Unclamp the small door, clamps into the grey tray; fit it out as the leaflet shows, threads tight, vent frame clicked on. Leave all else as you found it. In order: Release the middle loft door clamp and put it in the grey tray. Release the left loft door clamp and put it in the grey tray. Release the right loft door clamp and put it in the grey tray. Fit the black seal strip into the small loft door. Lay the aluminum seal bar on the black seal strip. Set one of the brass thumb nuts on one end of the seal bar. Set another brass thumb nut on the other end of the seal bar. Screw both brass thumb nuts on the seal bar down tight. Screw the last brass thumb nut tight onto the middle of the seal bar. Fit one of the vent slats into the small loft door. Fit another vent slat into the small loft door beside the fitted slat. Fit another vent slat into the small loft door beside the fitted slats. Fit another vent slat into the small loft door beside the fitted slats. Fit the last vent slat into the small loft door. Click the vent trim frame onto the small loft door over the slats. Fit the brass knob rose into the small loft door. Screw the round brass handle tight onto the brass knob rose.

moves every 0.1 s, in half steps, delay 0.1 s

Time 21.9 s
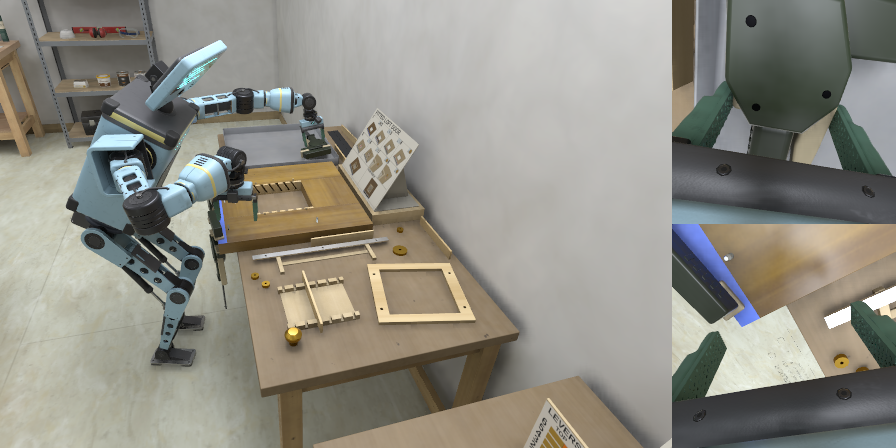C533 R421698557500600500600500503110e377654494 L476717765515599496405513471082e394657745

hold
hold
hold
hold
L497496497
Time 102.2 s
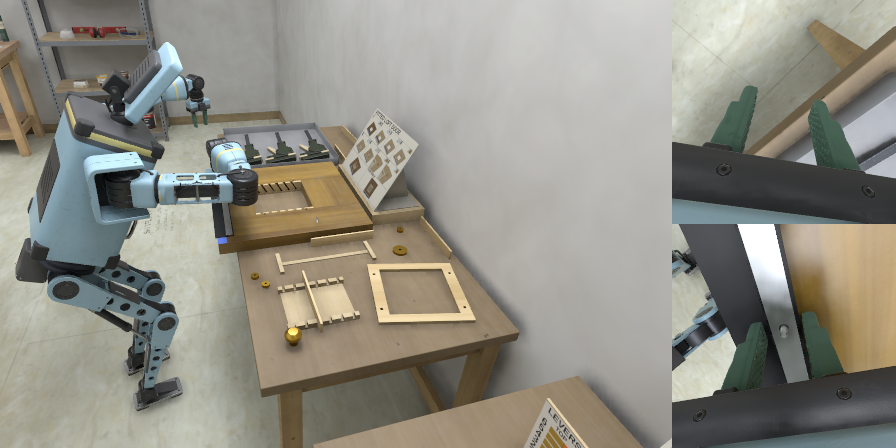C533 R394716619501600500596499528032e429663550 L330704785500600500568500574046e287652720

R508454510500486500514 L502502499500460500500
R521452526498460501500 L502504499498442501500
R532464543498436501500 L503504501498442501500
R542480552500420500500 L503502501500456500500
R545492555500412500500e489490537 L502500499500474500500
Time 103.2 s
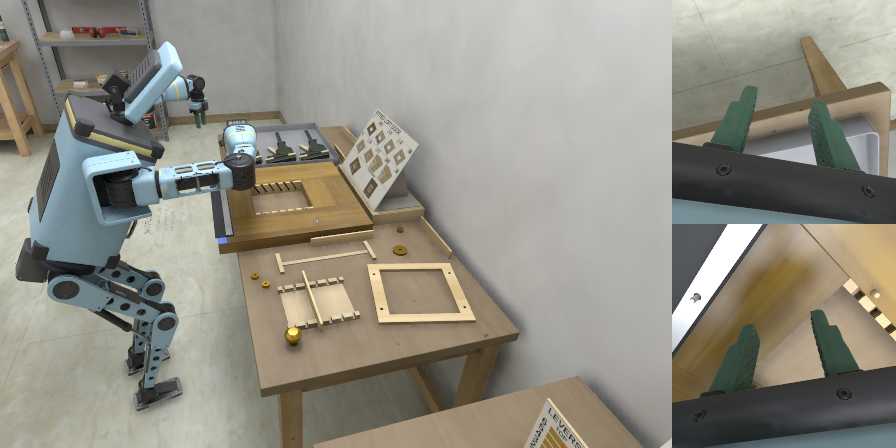C533 R409704638500600499529501596046e425655563 L331704785500600500522500598046e288653720

hold
hold
R500502500
hold
hold
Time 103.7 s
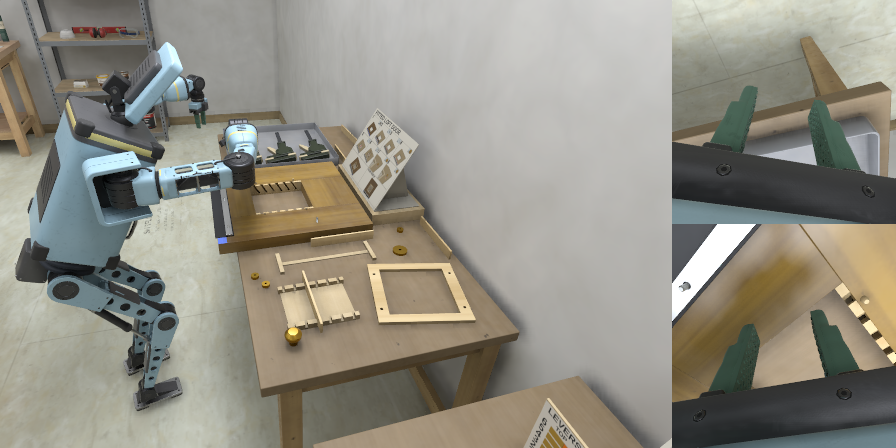C533 R410704639500600500523500597046e424655563 L330704785500600500522500598046e288653720

hold
R500502500
hold
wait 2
B497501500
B486504500
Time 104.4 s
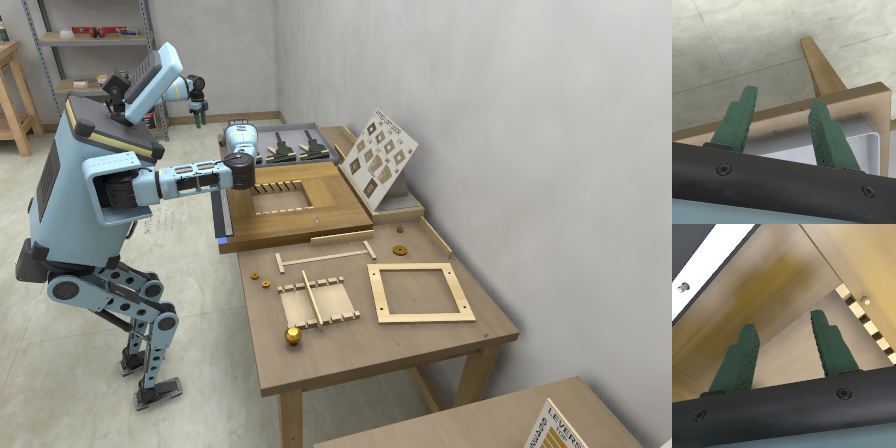C533 R410705639500600500523500597046e424656563 L330704785500600500522500598046e288653720

B470508501
B458512501
B454514501
B459512500
B471508500
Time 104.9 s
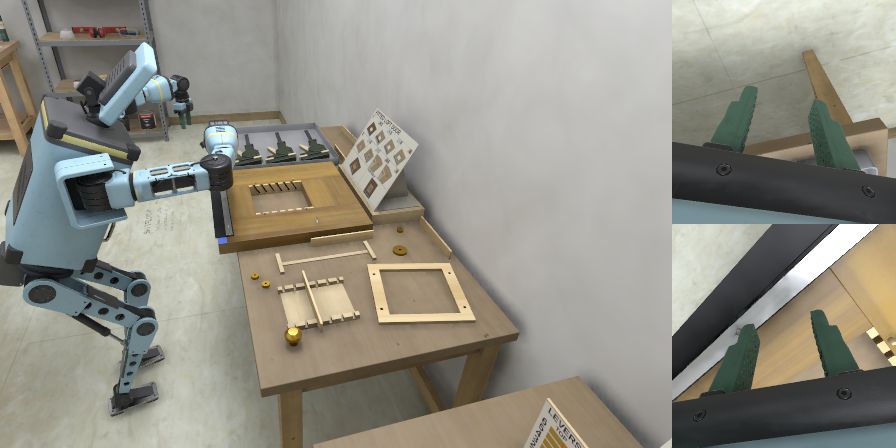C533 R391704634500600500522500597046e408656559 L310704779500600500522500598046e272653715

B487504500
B500499496
B508494488
B511490478
B514486469
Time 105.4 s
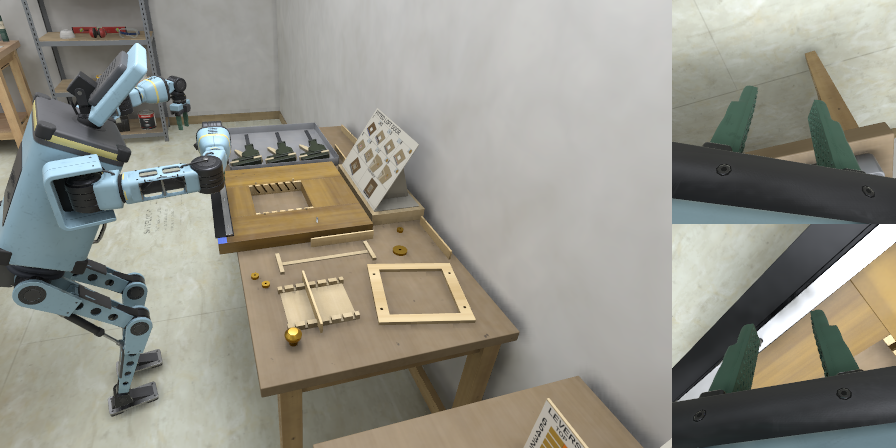C533 R390704630500600500525500597046e402656555 L313704777500600500524500597046e267653713

B517482461
B520479453
B522475445
B525472438
B527469433
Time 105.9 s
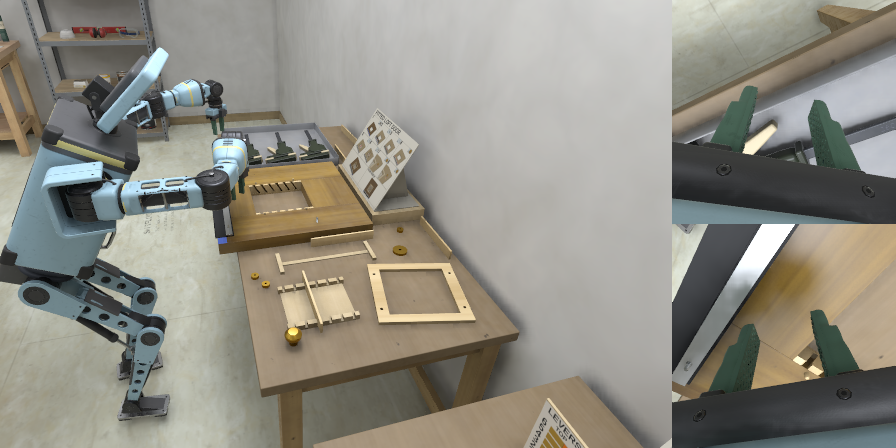C533 R414704604500600500541500591046e412656531 L364704763500600500541500591046e305653708

B529467428
B531466424
B532464421
B532463420
B532463420
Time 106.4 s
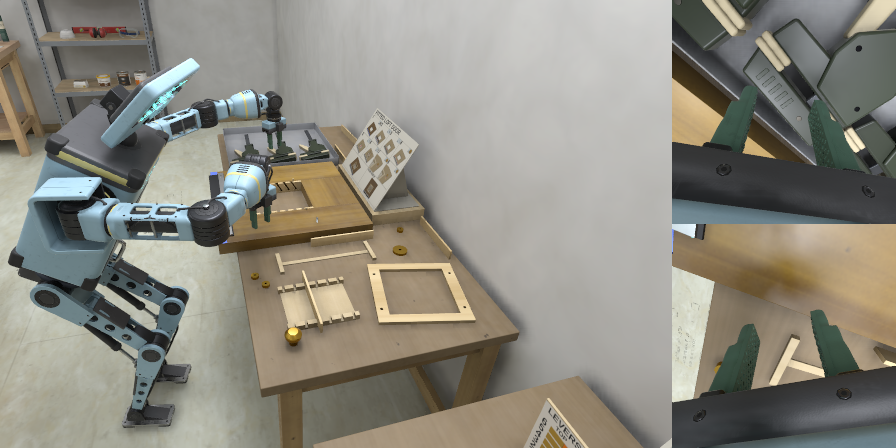C533 R442705555500600500565500576046e419656486 L439704721500600500565500576046e365653686

B532464420
B532464422
B531466425
B529468429
B527470434
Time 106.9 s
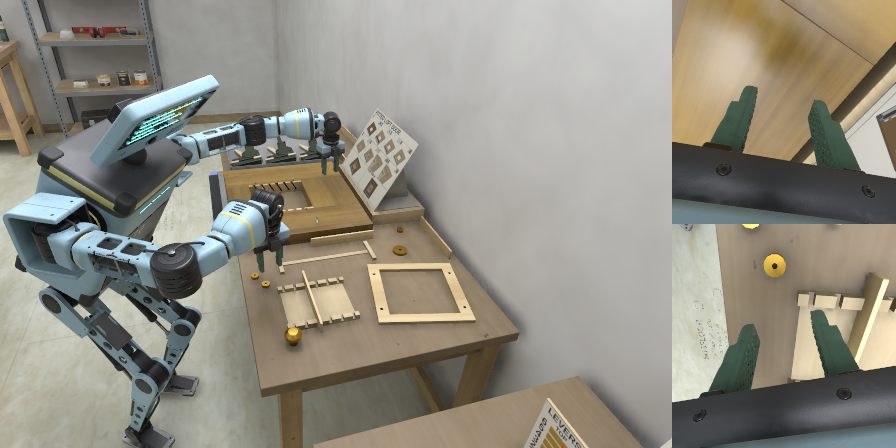C533 R456705497500600500585500553046e413656437 L502704656499600500584500554046e421653645

B525473440
B522476447
B519480454
B516483462
B513487471
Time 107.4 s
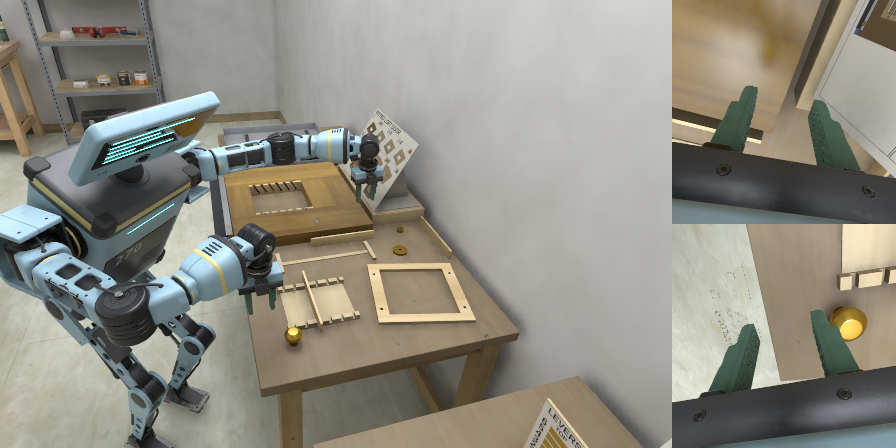C533 R454705455500600500594500535046e400656404 L532704602500600501594500535046e453653605

B509492481
B504496490
B503501497
B508508500
B517517501
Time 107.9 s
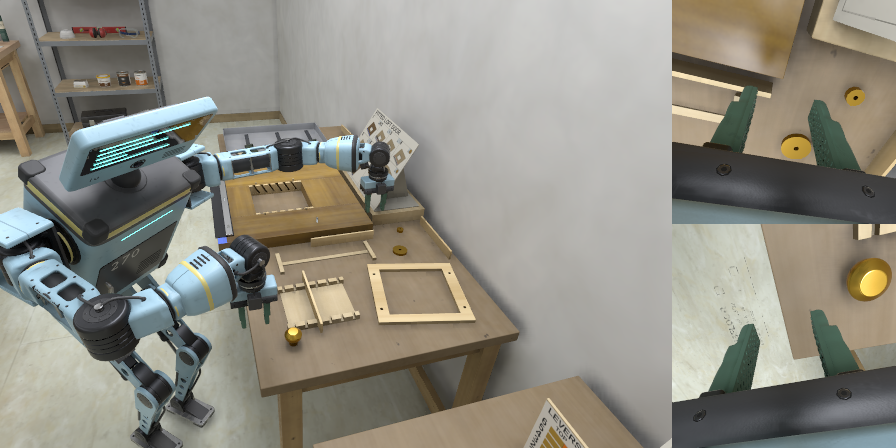C533 R453704446500600500595500530046e395656395 L538704589500600500595500530046e461653592

B525524501
B530528501
B529527500
B525524500
B518517500
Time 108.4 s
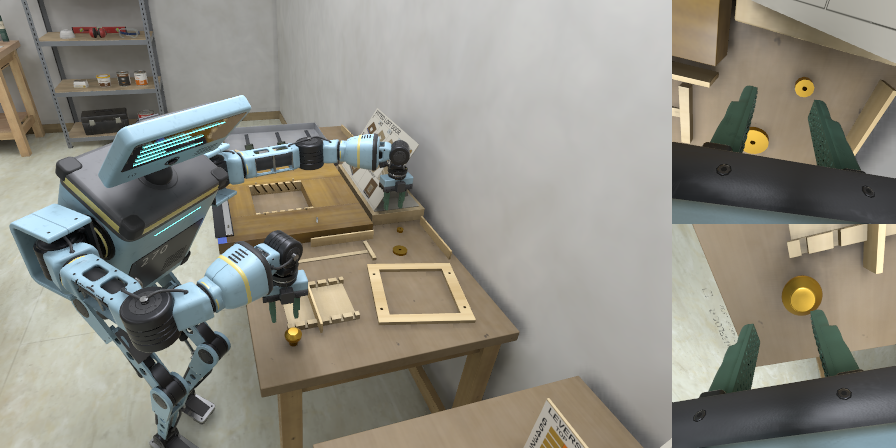C533 R473705452500600500595500530046e413656400 L557705595500600500595500531046e478653597

B509508501
hold
hold
hold
hold
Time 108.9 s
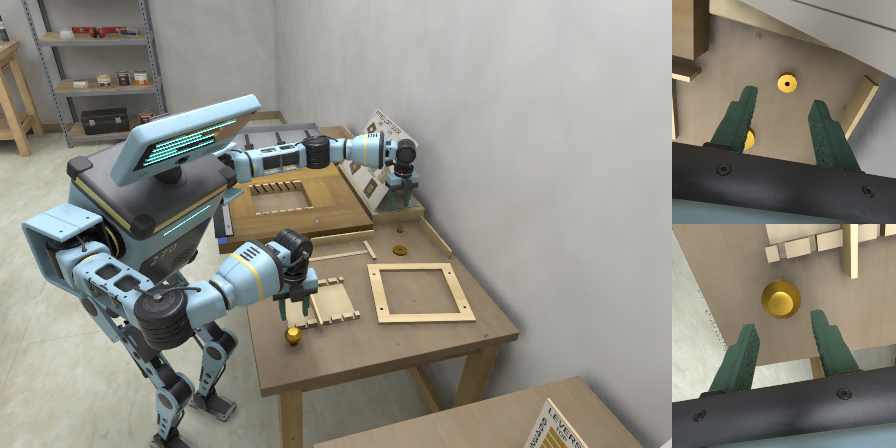C533 R476704453500600500595500530046e419656402 L561704596500600500595500531046e484653599

hold
hold
hold
L503516497500498500500
L509534490500494500500
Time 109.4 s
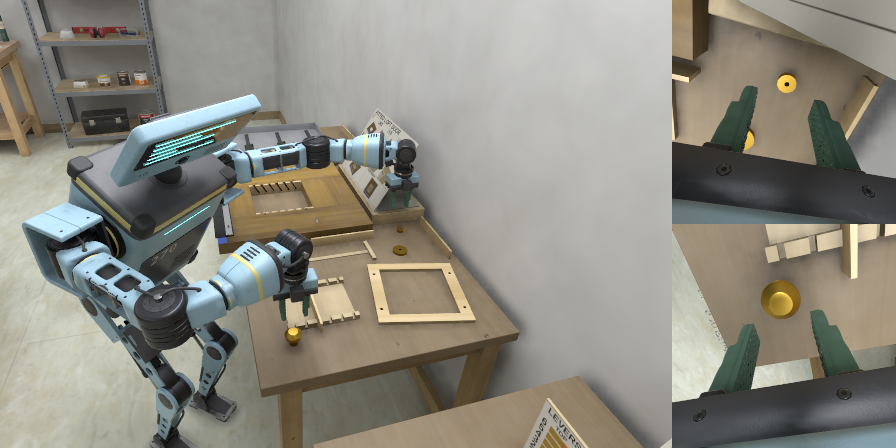C533 R477704453500600500595500530046e419656402 L561704596500600500595500531046e484653599

L513552484500492500500
L515564483500490500500
L510560487
L506548493500496500500
L503540497
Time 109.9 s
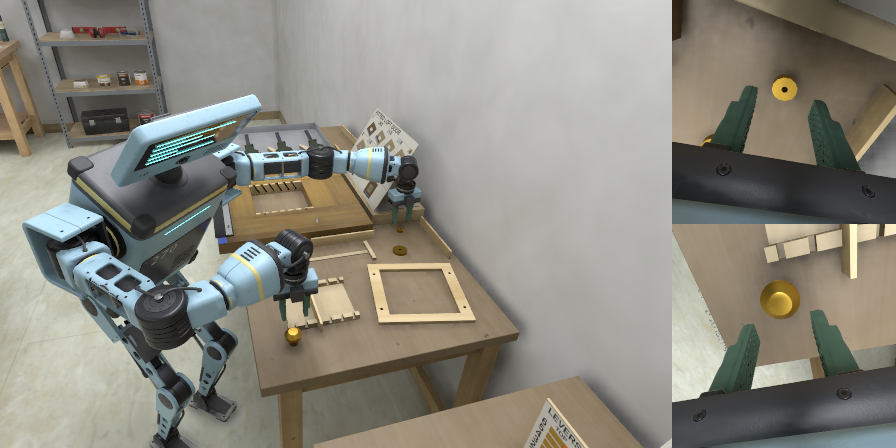C533 R477705453500600500595500530046e419656402 L564719593500600500593500537046e487659593

L501536497
L502532499
L501526502
L500516500
hold
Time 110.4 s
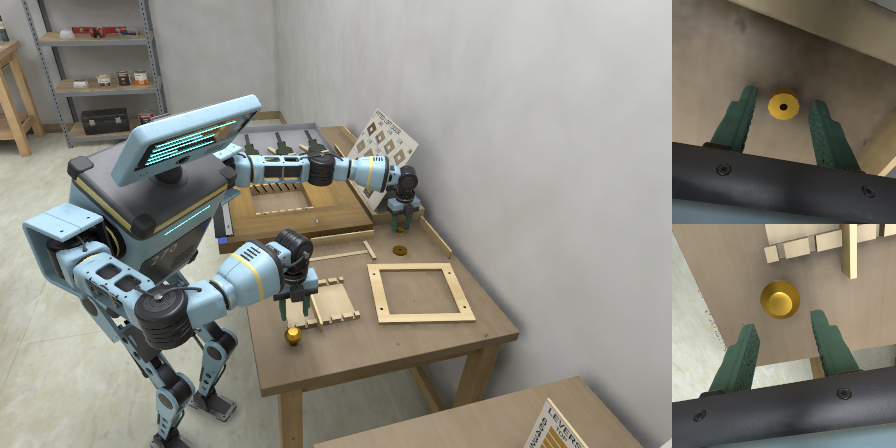C533 R477704453500600500595500530046e419656402 L565728592500600500593500538046e488664589

hold
L500500500500500500460
L500500500500500500460
L500500500500500500460
hold
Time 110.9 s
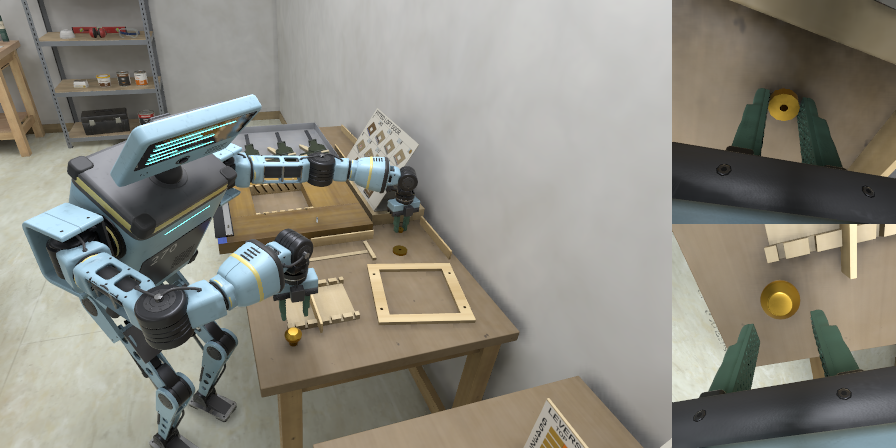C533 R477704453500600500595500530046e419656402 L565728592500600500593500538024e488664589

hold
hold
R500500500500484500500 L500480500
R501500502500468500500 L500456500
R499498503500450500500 L500434500
R499498503500438500500 L495422498
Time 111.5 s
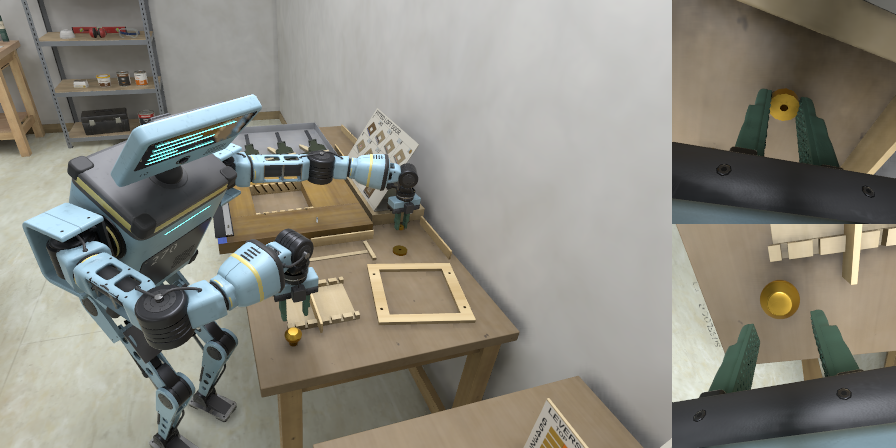C533 R477704453500600500591500541046e419656402 L565723592500600500593500538023e488662591

R499498503502446499500 L483424483500506500500e483462543
R499500503502464499500 L468438467500514500500e477468556
R499500503500480500500 L454462454498522501500e473482558
L442482441498526501500
L433496432501528502500
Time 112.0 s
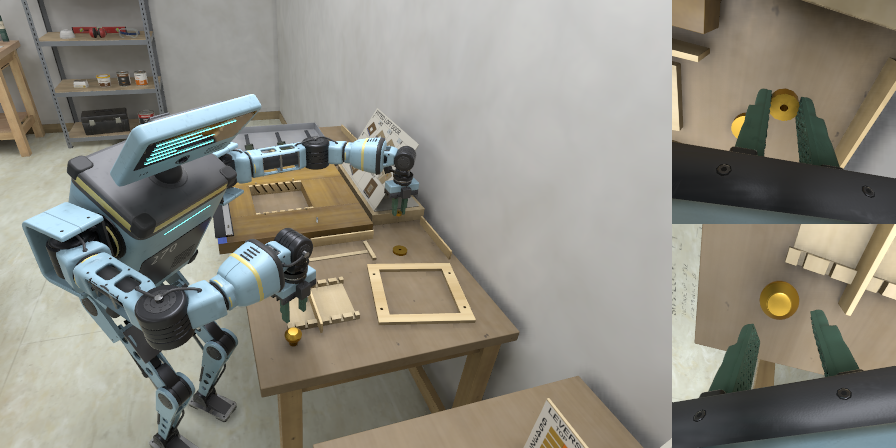C533 R477704454500600500567500574046e419656403 L558706586501600500596499529023e483654603

L424498422501532502500
L417498414498536501500
L414498411498538501500
L416498411499538503500e493498509
L416498411499538503500e500494500
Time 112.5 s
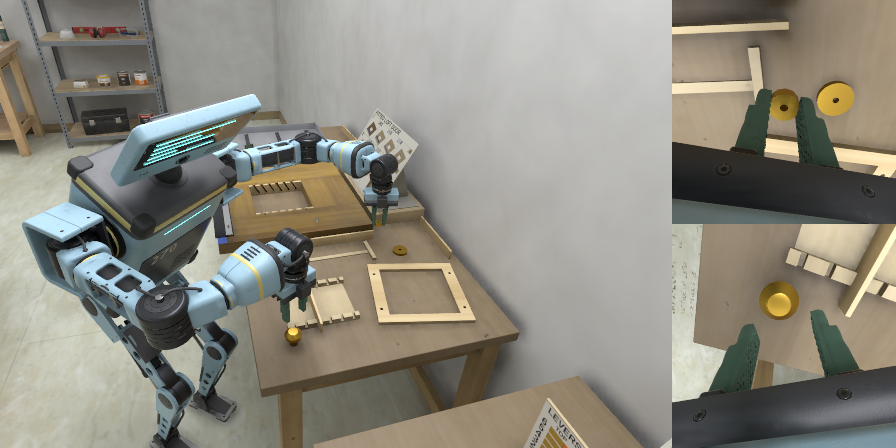C533 R477704454500600500567500574046e419656403 L537705565501600500600499498023e476655613

L416498411498538501500e504496494
L416500411500538500500e511498485
L415498409501538502500e521498470
Re499494498 L415498409501538502500e522498463
L416496411498538501500e526494456
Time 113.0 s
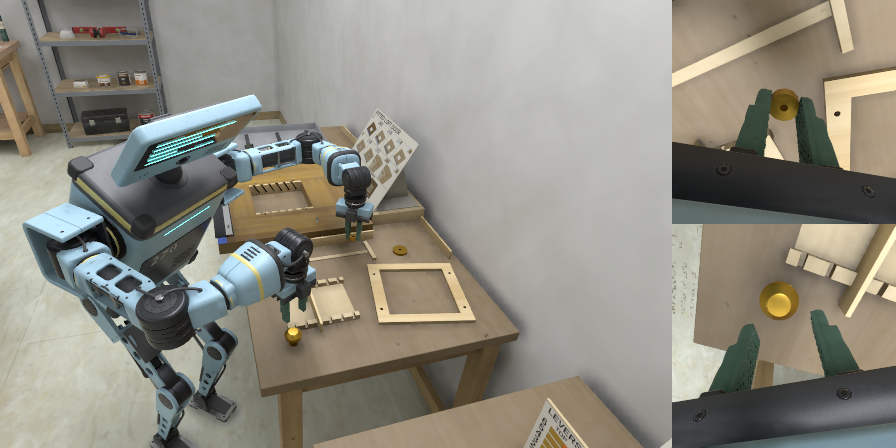C533 R477704454500600500567500574046e420656403 L514705541501600501593500463023e478654610

L416498411498538501500
R499502498 L416500411499538503500
L416500413501538502500
L417496414500536500500e531492419
L420496417500534500500e527490416
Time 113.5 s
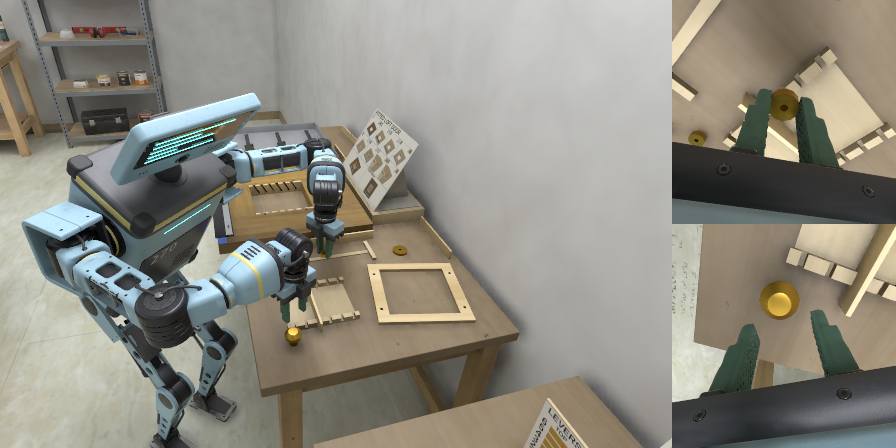C533 R477704454500600500567500574046e419655403 L491704517500600500574500432023e487653594

L428498427498530501500e520490419
L447498448498524501500e512496437
L468500467500514500500
L486500486501506502500
hold
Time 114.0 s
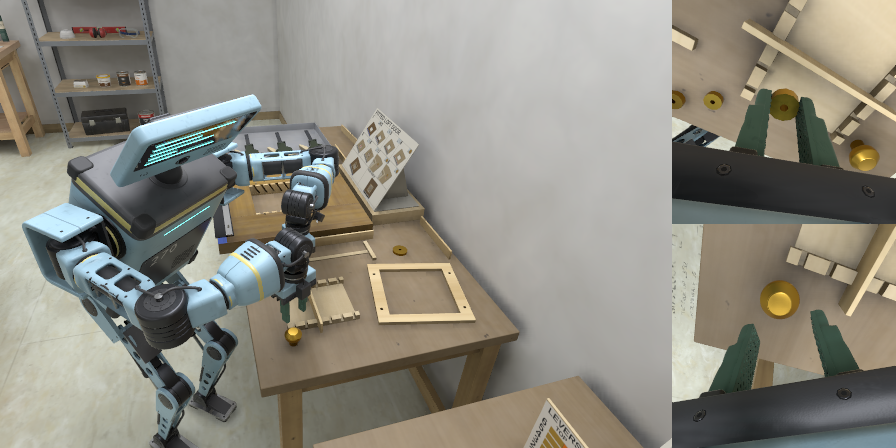C533 R477704454500600500567500574046e419655403 L474703500500600500555500417023e492652576

L501500502498500501500
hold
hold
hold
hold
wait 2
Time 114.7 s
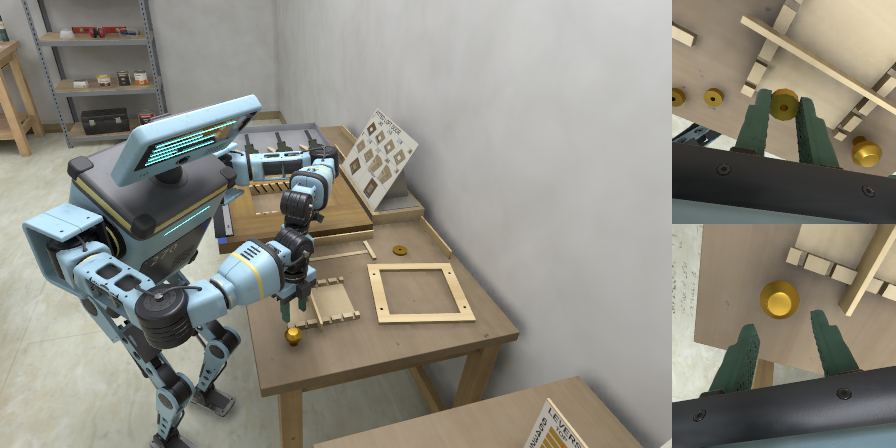C533 R477704454500600500567500574046e419655403 L474703500500600500554500416023e492652576

B499500500
B494504500
B485510499
L499498503 B476516499
R496496506 B468522498
B461527498
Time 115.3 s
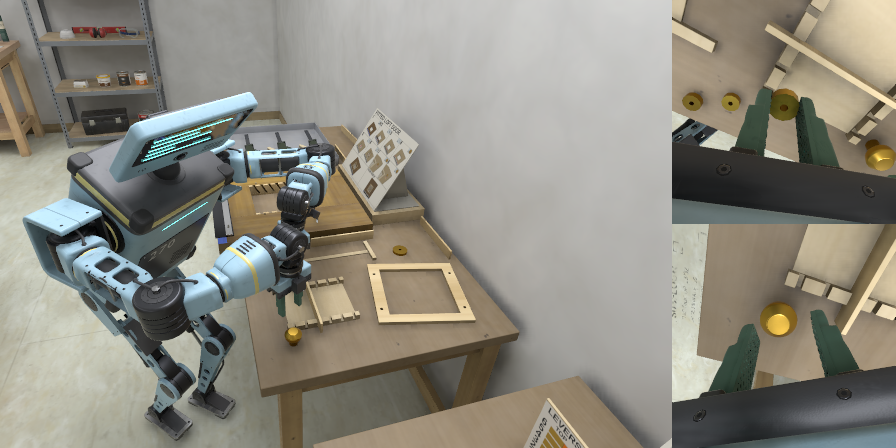C533 R472704461500600500567500574046e416655408 L470703507500600500554500416023e488652581

B455530498
B451532498
B449534497
B448535497
B449535497
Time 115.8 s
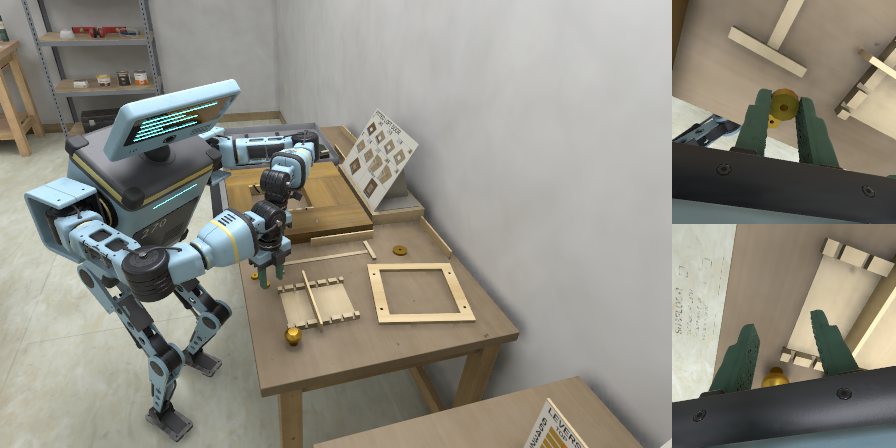C533 R456704488500600500568500573046e400655434 L454703534500600500553500415023e475652606

B452533498
B456530498
B461526498
B468522498
B476516499
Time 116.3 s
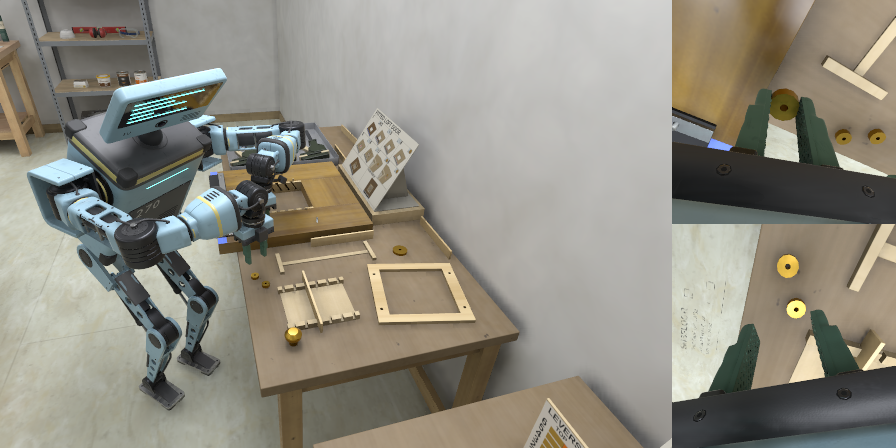C533 R442704513500600500568500573046e385655461 L441703559500600499553500415023e461652633

B485510499
B493504500
hold
hold
L500500500
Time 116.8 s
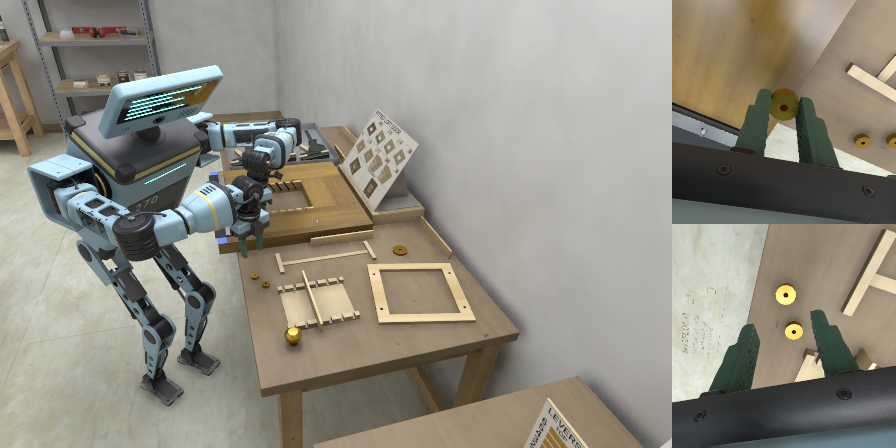C533 R439704519500600500569500573046e380655469 L437703565500600500553500415023e456652640

hold
hold
hold
hold
R500516500500504500500
R502534499500508500500
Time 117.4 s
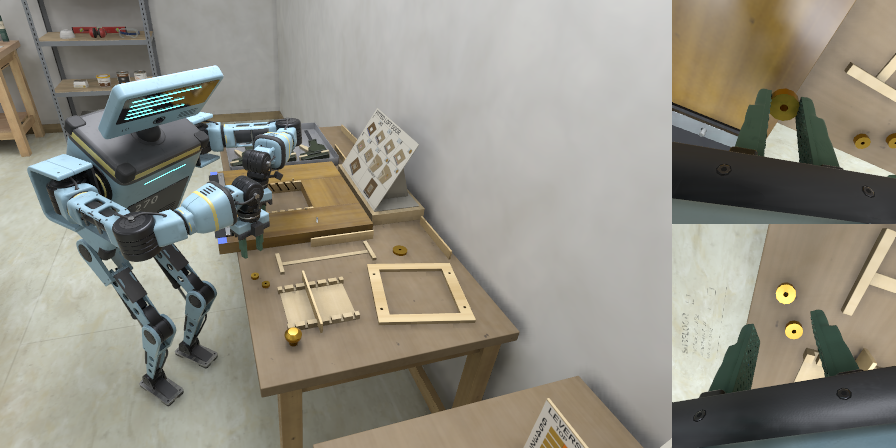C533 R439704519500600500569500573046e381655469 L437703565500600500553500415023e457652640

R502554499500510500500
R504564500500512500500
R503560501500510500500
R502548499499506498500
R502540499
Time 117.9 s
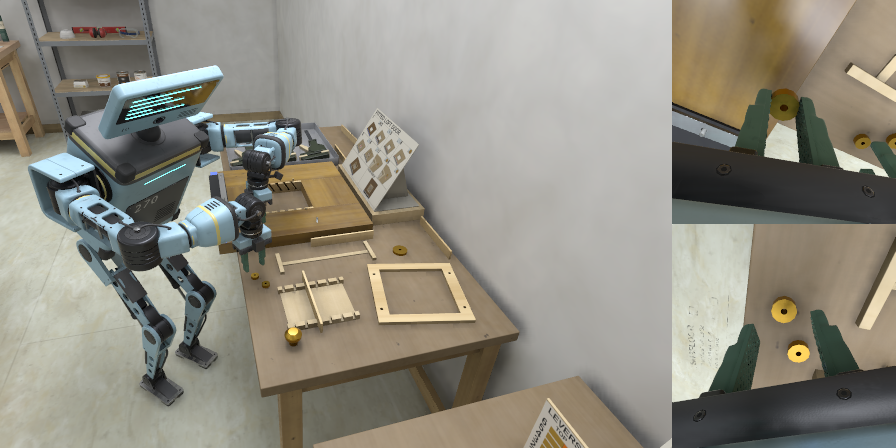C533 R439719519500600500575500566046e380663469 L437703565500600500553500415023e456652640

R500538500500502500500
R500532500
R500528500e501506502
R501516502
hold
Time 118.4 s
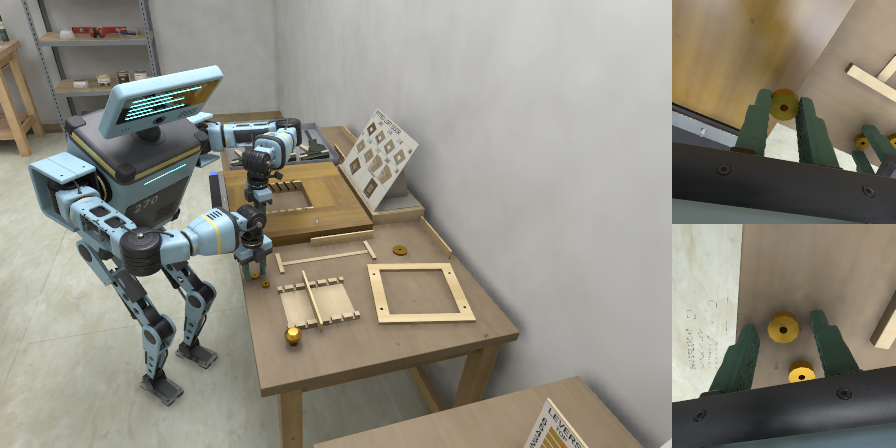C533 R440728518500600500576500565046e380668470 L437703565500600500553500415023e457652640

hold
R500500500500500500460
R500500500500500500460
R500500500500500500460
hold
hold
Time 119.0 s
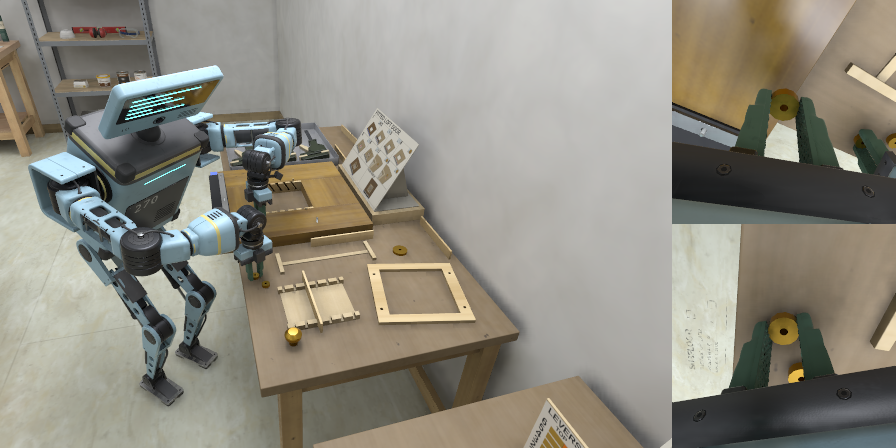C533 R440728519500600500576500565023e380668470 L437703565500600500553500415023e457652640

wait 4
R500482500
R500460500
R499440498
R499428496
R495424483500496500500
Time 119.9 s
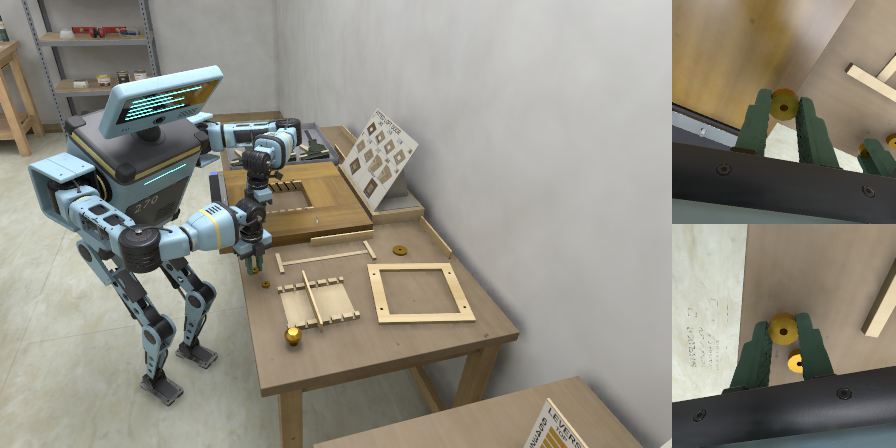C533 R440721519500600500576500565023e380664469 L437703565500600500553500415023e457652640

R491434465500492500500
R484456433501486502500
R480476405501482502500e451484446
R477490391500480500500e443490443
R477494391500480500500e438494445
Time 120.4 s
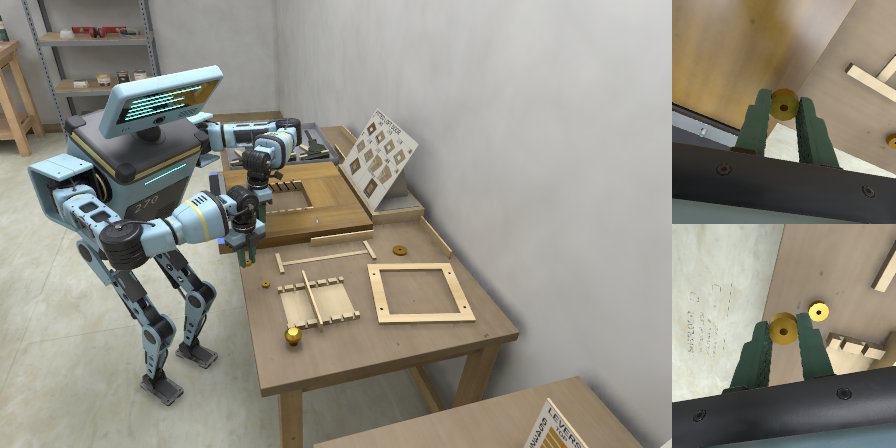C533 R436706505500600500569500572023e373657460 L437703565500600500553500415023e457652640

R477496391500480500500e443498454
R477494391500480500500e443498458
R477494397500480500500e448498465
R481496407500482500500e455498473
R486496430500486500500
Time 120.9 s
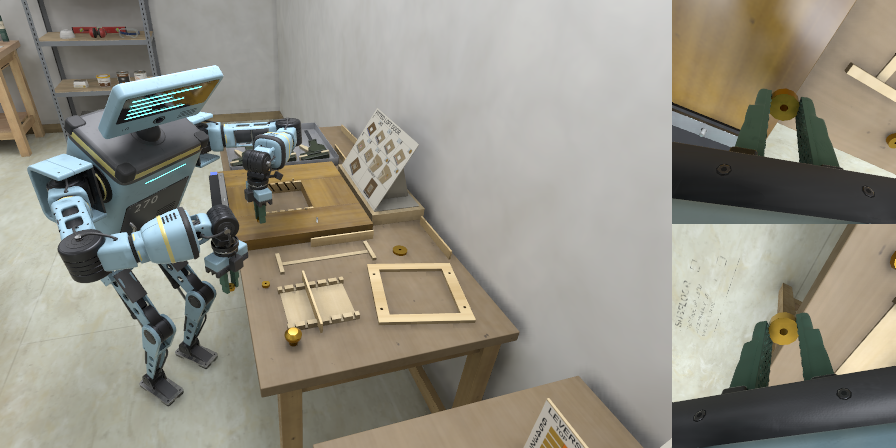C533 R430704475500600501554500584023e358656448 L437703565500600500553500415023e457652640

R492498458498492501500
R496500480498496501500
hold
hold
hold
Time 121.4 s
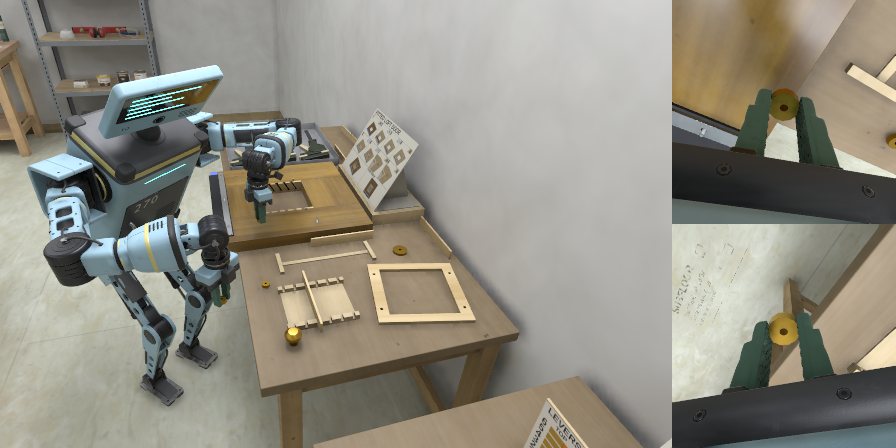C533 R428704464499600500548500588023e353656445 L437703565500600500553500415023e456652640

hold
hold
R501498502
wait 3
B499501501
B493505503
B485510507
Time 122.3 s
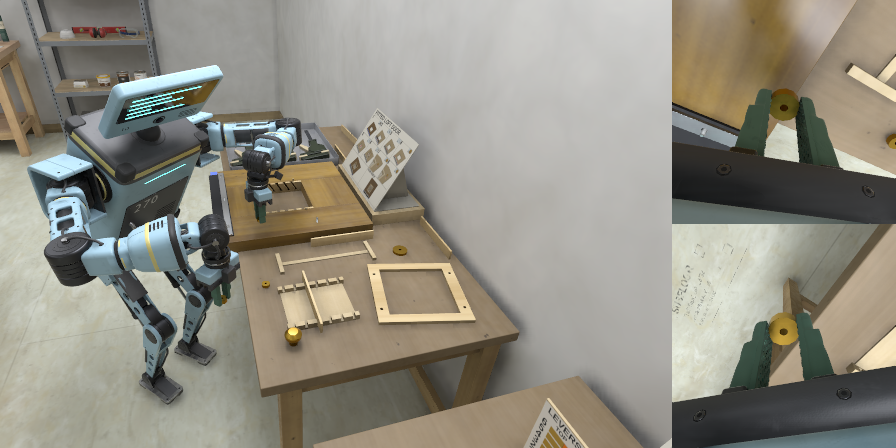C533 R428704465499600500547500588023e354656446 L437703565500600500553500415023e456652640

R498496505499500498500 B477515511
R498496505 B470520514
B464524516
B458527519
B454530522
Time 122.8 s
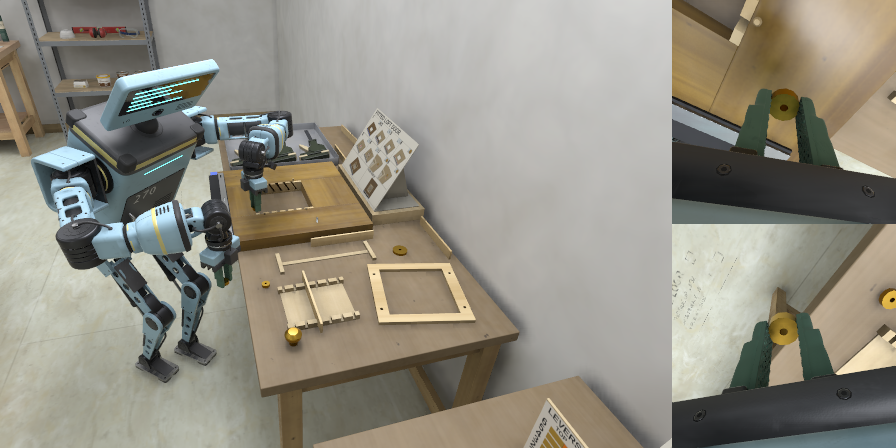C533 R425704486500600500543500590023e352656461 L429703587500600500557500418023e446652660

B450533523
B448535524
B446535525
B446534525
B448534524
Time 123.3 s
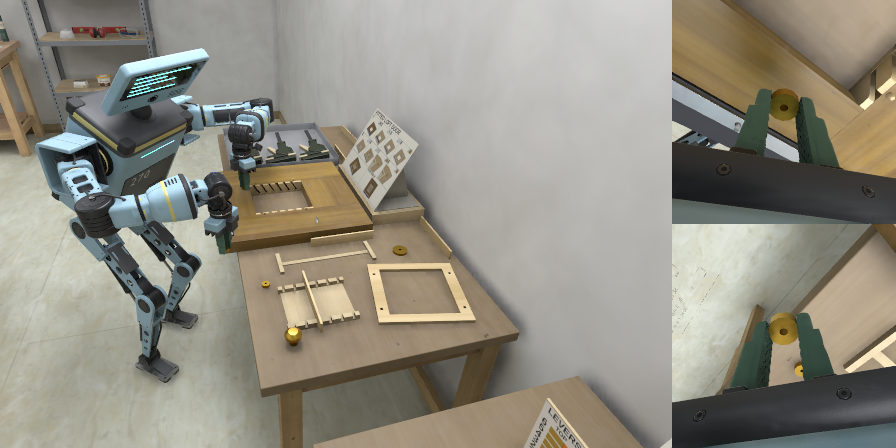C533 R417704525500600500535500594023e346656492 L412703626500600500564500423023e423652699

B450533523
B453531522
B458528520
B463524517
B469520514
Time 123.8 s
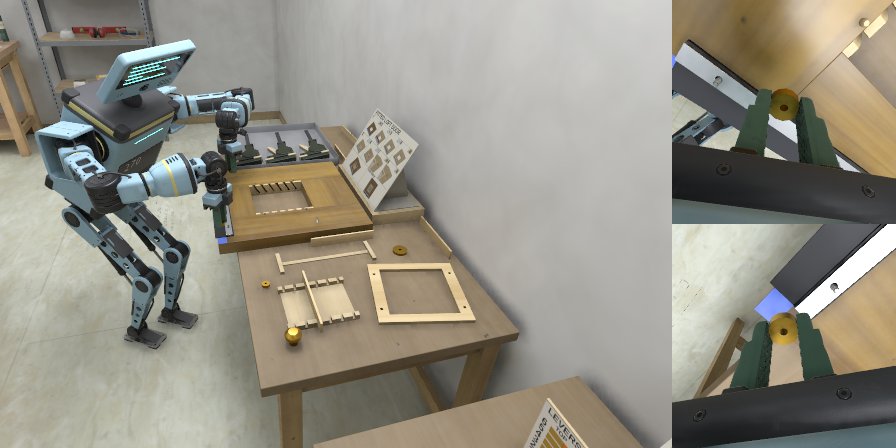C533 R406704560500600500527500596023e338656522 L392703660500600499570500429023e396652735

B476516511
B484511508
B492505504
hold
hold
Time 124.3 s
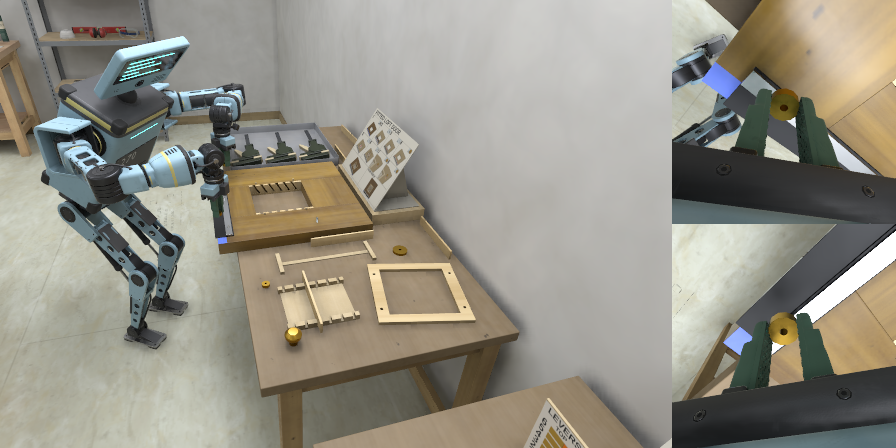C533 R401704572500600500524500597023e334656534 L384703672500600499573500431023e384652749

hold
hold
hold
hold
hold
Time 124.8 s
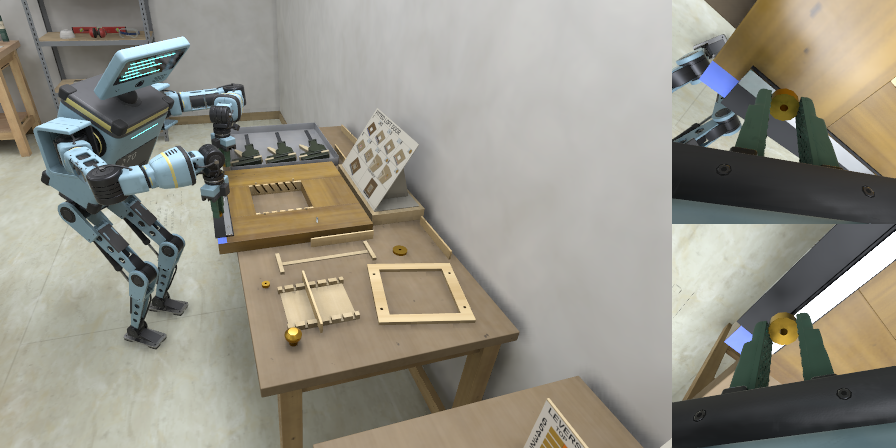C533 R401704571500600500524500597023e334656534 L385703671500600500573500431023e384652749

R513506499 L491506493
R527514498 L482514486
R535522495499500503500 L477522479
R535524495 L475526480
R523524498 L482524488
R508520499 L493520494
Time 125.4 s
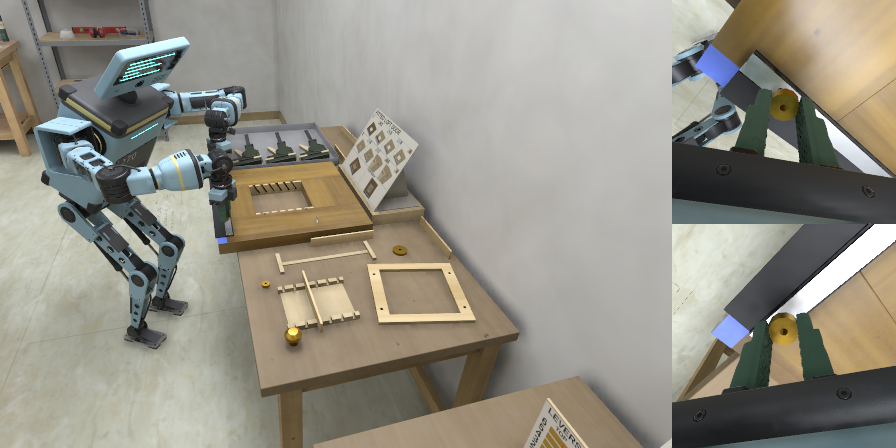C533 R408708571499600500524501597023e338658539 L380708667500600500573500431023e386654745

R500512500 L499512498
L500504500
hold
hold
L500500500
R500502500 L500502500503500501500
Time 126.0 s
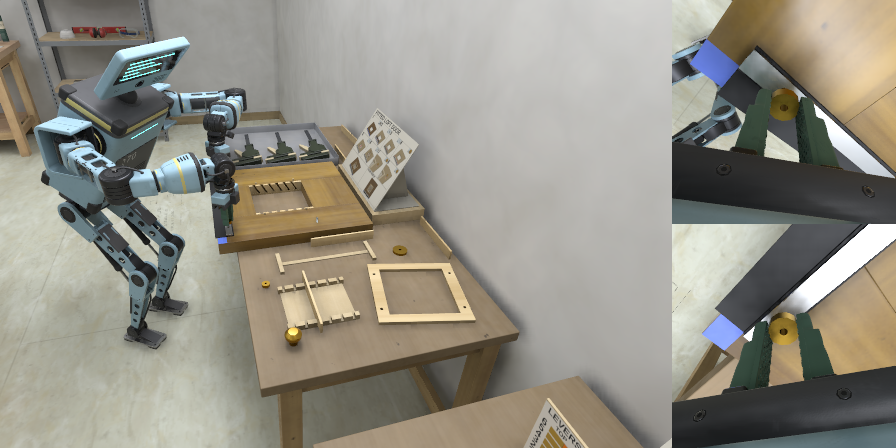C533 R409711571499600499524501597023e339659539 L379710667500600499572500431023e386655744

R502504499 L500504500
R502508499 L500508500
R500510500 L501510502
R498510501 L501510502
R500512500 L500510500
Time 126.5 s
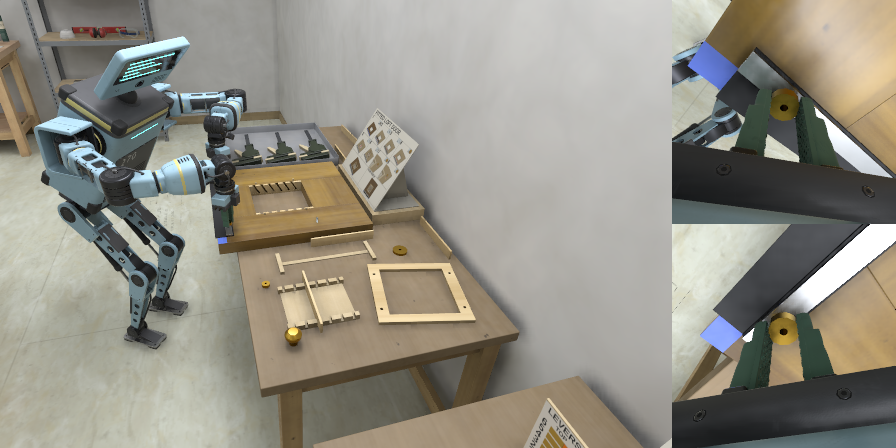C533 R409713571499600499524501597023e339660539 L379712667499600500572501431023e386656744

R500510500 L500510500
R500500500 L500500500
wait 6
L503500501
L503502501499500498500
L503504501
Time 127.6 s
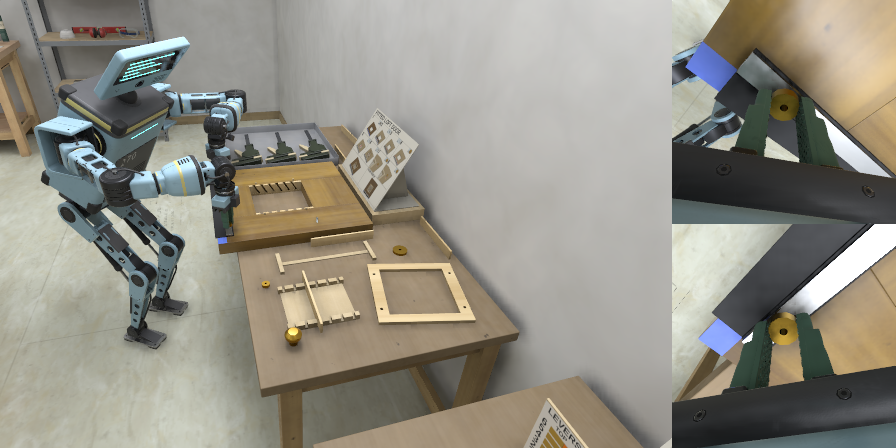C533 R409714570499600499524501597023e339660539 L379713667499600500572501431023e386657744

L503508501
L500500500500500500500
L503500501
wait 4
R500500500500548500500 L503500501499546498500
R500502500500598500500 L504502500499594498500
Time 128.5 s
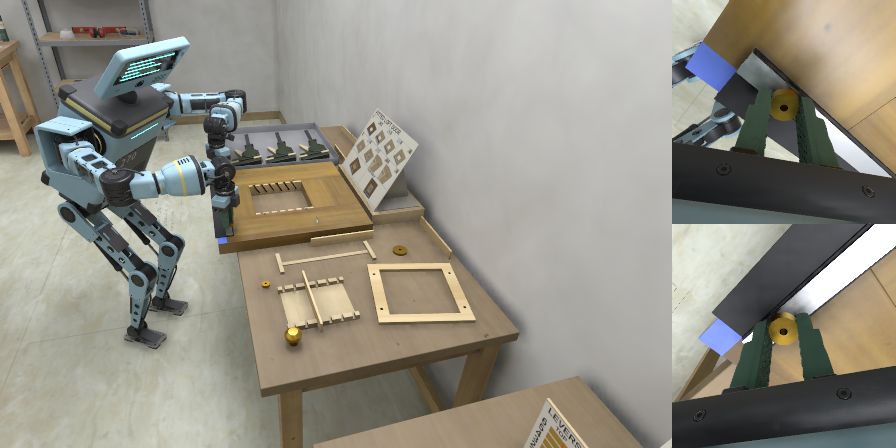C533 R409714570499600499528501596023e339660539 L379713667500600500569500428023e386657744

R500502500498614501500 L504502500502614499500e501496497
R500502500498614501500e500498500 L504502500502614499500
R500502500498616501500 L504502499500614500500
R501502502498616501500 L504502499500616500500
R501502502498616501500 L504502499500616500500e500496496
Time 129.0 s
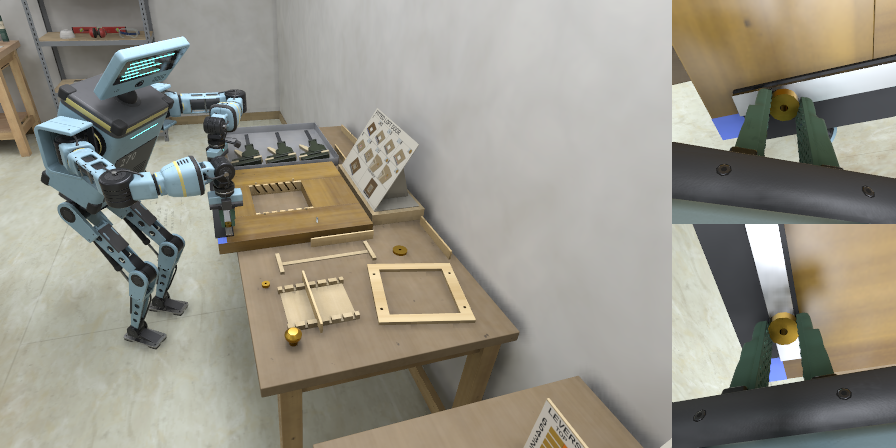C533 R408714570500600500598501521023e338661539 L379713667500600500472500404023e386657744

R503502501498616501500 L504502499500614500500
R503502501500616500500e503500501 L504502499500614500500
R503502501500616500500 L502502499500616500500
R503502501500616500500 L502502499499616498500e499496498
R503502501500614500500 L502502499500614500500
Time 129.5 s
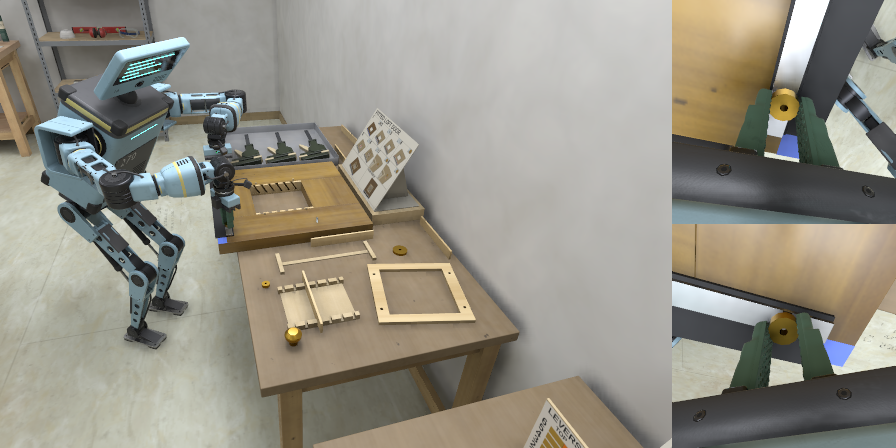C533 R408714570499600499563500423023e338662539 L379713667500600500402500480023e386657744

R503502501498616501500 L502502499502614499500
R504502500498616501500e503502501 L502502499499614498500e497498499
R504502500500616500500 L502502499500614500500
R504502499499616498500 L502502499500614500500
R504502499497616499500 L502502499500614500500e500496500
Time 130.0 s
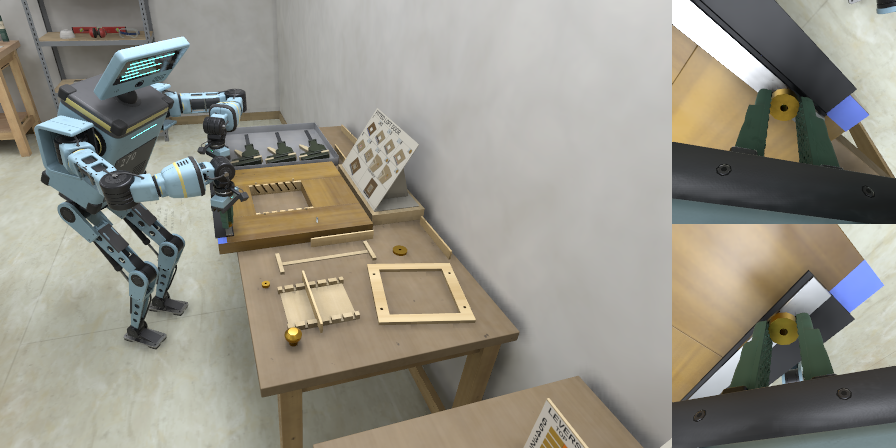C533 R408714571499600500461499408023e339663539 L379713667500600500436500577023e386656744

R504502499498616501500e501500502 L500502500500614500500
R504502499498616501500 L500502500500614500500
R504502499498616501500 L500502500500614500500
R504502499498616501500 L500502500500614500500
R503502497498616501500e501502502 L501502502502614499500e502496499
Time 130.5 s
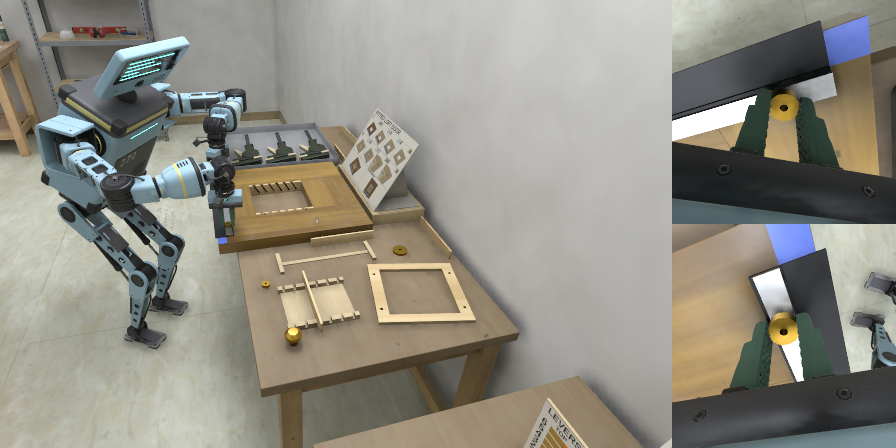C533 R408714571499600500400499493023e339665540 L379713667500600500537500593023e386656744

R501502497496616501500 L503502501502614499500
R501502497496608501500 L503502501502606499500
R501502497498568501500 L503502501500566500500
L503502501500524500500
hold
